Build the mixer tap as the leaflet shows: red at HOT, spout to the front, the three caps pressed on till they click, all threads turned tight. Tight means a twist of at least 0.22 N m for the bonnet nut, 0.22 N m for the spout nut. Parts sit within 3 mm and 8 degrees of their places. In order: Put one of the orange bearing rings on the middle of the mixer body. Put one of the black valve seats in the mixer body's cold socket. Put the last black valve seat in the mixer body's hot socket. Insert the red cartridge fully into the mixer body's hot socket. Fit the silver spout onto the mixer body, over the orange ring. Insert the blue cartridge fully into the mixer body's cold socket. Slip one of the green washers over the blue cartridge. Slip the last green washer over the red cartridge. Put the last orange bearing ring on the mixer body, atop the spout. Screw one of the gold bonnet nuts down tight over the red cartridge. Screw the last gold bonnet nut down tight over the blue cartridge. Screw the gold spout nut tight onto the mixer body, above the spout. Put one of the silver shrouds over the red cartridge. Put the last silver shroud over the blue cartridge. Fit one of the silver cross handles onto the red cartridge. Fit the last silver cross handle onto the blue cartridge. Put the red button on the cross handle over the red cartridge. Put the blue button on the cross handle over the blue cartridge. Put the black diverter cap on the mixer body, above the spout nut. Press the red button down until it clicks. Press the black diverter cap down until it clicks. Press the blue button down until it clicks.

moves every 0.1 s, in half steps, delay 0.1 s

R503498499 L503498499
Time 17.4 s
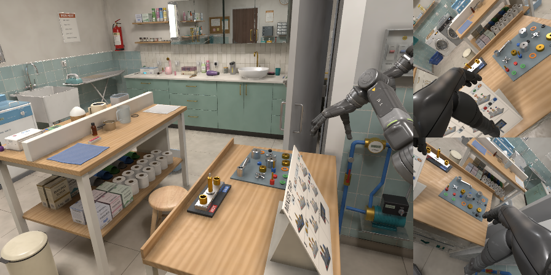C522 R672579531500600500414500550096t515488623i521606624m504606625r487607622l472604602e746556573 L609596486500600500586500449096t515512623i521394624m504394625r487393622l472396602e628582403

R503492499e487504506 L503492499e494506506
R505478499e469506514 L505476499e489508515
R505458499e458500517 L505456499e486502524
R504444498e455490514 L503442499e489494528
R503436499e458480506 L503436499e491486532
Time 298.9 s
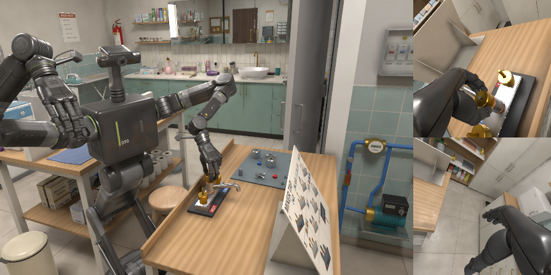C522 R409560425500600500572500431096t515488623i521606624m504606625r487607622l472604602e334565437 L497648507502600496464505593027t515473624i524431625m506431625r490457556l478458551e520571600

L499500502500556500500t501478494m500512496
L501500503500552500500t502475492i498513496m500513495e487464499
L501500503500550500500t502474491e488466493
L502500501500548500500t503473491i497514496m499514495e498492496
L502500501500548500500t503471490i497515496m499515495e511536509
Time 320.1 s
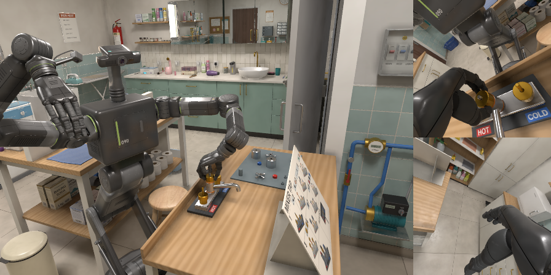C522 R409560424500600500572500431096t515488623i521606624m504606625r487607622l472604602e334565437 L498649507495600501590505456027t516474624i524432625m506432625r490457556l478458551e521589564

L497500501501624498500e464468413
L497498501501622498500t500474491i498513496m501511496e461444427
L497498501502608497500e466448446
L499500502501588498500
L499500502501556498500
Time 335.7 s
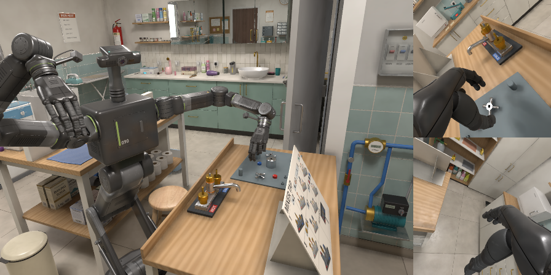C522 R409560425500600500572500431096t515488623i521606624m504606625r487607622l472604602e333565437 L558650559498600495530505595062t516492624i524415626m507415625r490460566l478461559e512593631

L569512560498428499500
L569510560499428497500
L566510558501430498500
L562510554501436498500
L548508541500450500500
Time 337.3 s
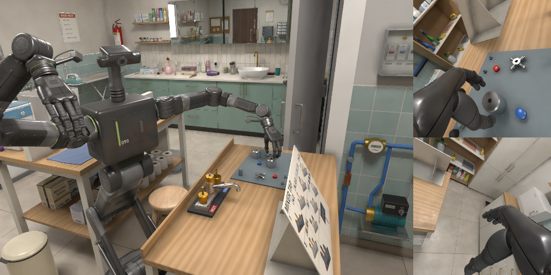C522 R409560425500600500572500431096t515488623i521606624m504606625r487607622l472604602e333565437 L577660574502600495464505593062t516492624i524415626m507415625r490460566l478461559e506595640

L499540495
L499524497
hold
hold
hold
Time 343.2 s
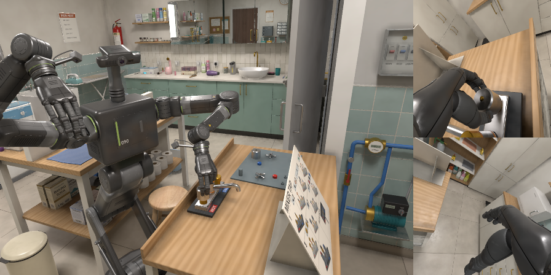C522 R409560424500600500572500431096t515488623i521606624m504606625r487607622l472604602e333565437 L491655490501600495477505597042t515483624i524425625m506426625r490457556l478459551e524590583

L501528503
L499516502
hold
hold
L501498503
hold
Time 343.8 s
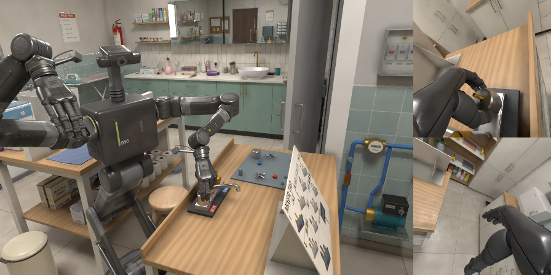C522 R409560424500600500572500431096t515488623i521606624m504606625r487607622l472604602e333565437 L491658490501600495477505597042t515482624i524425625m506426625r490457556l478459551e524592582

Lt501489498i499506499m500505499
L502496501t500501500i500501500m500501500
Li500499500m500499500
Lt500501500i500498500m500498500
Lt500501500i500498500m500498500
Lt500502500i500497500m500497500
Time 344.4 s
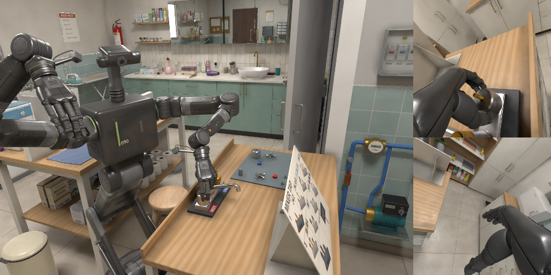C522 R409560424500600500572500431096t515488623i521606624m504606625r487607622l472604602e333565437 L491658490501600495477505597047t515485624i524423625m506423625r490457556l478459551e524592583

L499488502t500508500i500492500m500492500r500501504l500500502
L499472502t500506500i500493500l500501503
L499452502r500502507l501502506
L501436503m500498500
L504424509503498499500r500499503l500500503
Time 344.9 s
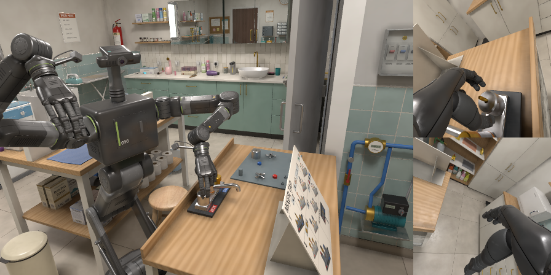C522 R409560424500600500572500431096t515488623i521606624m504606625r487607622l472604602e333565437 L491650490501600495477505597061t514491624i524415625m506415625r490459563l478461556e524588583

L511414520502494501500r500500502l500500502e494446527
L527430545500492500500r500500502
L546464572500492500500
L560498596500492500500l501500501
L567512605500492500500r500501501
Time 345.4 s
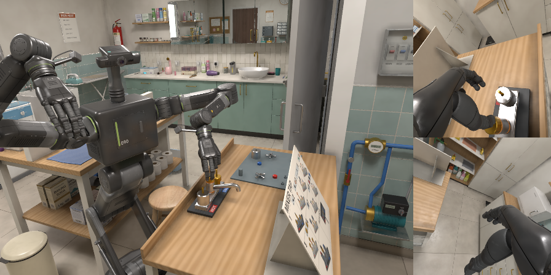C522 R408560424500600500572500431096t515488623i521606624m504606625r487607622l472604602e334565437 L498638501502600496472505596062t514492624i524415625m506415625r490459565l478461559e523583599

L566516607500492500500
L565514604500494500500
L565514604500492500500
L565514604500492500500
L564516606502492501500
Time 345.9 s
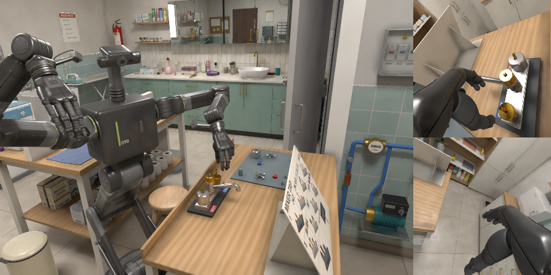C522 R409560425500600500572500431096t515488623i521606624m504606625r487607622l472604602e333565437 L513642526502600495466506594062t514492624i524415625m506415625r490460566l479461559e513591630

L565514604502492501500
L567514605500492500500
L566514602500492500500
L566514602501494498500e429524563
L566514602503492499500e435524553
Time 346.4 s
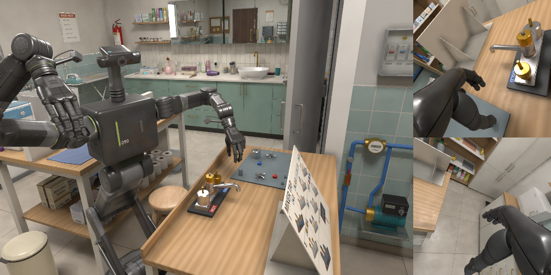C522 R409560425500600500572500431096t515488623i521606624m504606625r487607622l472604602e334565437 L529646551502600495460505592062t514492624i524415625m506415625r490460566l479461559e496597650

L566514602500492500500e441524542
L566514602500492500500e444520537
L566514602500494500500e454516529
L566514602501494498500e463514520
L566514602503492499500e470514515
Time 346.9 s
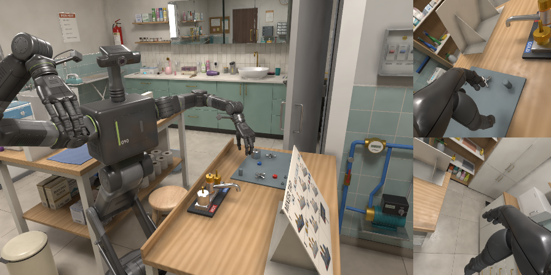C522 R408560425500600500572500431096t515488623i521606624m504606625r487607622l472604602e333565437 L544649575502600495455506589062t514492624i524415625m506415625r490460566l479461559e483601658

L566514602502492501500e478516510
L564512598500492500500
L562514593500492500500
L554510579
L541508561503496499500
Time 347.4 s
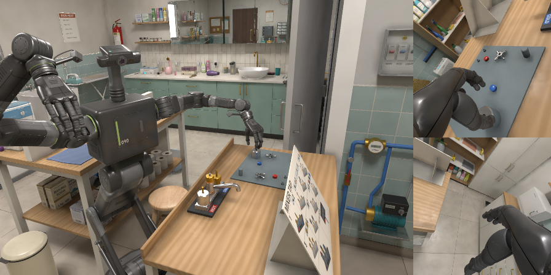C522 R409560425500600500572500431096t515488623i521606624m504606625r487607622l472604602e333565437 L559653600502600495449506586062t514492624i524415625m506415625r490460566l479461559e480604660

L523504536
L510500515501498498500
hold
hold
hold
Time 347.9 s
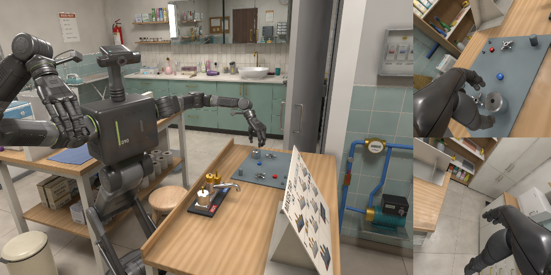C522 R409560425500600500572500431096t515488623i521606624m504606625r487607622l472604602e333565437 L561653603503600495448506586062t514492624i524415625m506415625r490460566l479461559e480604660

hold
hold
L500500496
L500500493
hold
L500498496
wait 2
L500512496
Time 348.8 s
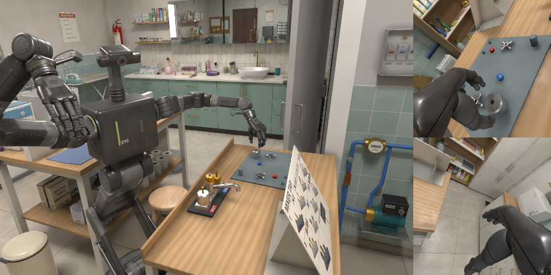C522 R409560425500600500572500431096t515488623i521606624m504606625r487607622l472604602e333565437 L561653603503600496448506585062t514492624i524415625m506415625r490460566l479461559e480603660

L501526494501500503500
L501544494
L503548495
L500544496
L499532497
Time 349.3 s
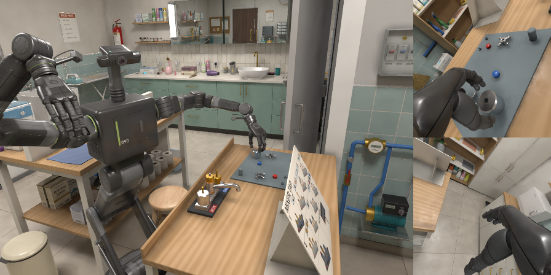C522 R409560425500600500572500431096t515488623i521606624m504606625r487607622l472604602e333565437 L562663602502600496448505586062t514492624i524415625m506415625r490460566l479461559e482603659

L499516497
hold
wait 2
Lt501495500i500505500m500505500
hold
Lt500495500i500505500m500505500
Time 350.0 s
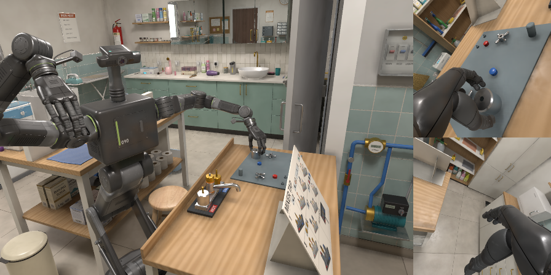C522 R409560425500600500572500431096t515488623i521606624m504606625r487607622l472604602e333565437 L562664602502600496448505586057t515490624i524418625m506417625r490460566l479461559e482603659

Lt500495500i500505500m500505500
Li500505500m500505500
Lt500496500i500505500m500505500
Lt500501500i500502500m500501500
Lt500493499i500503499m500503499r500500499
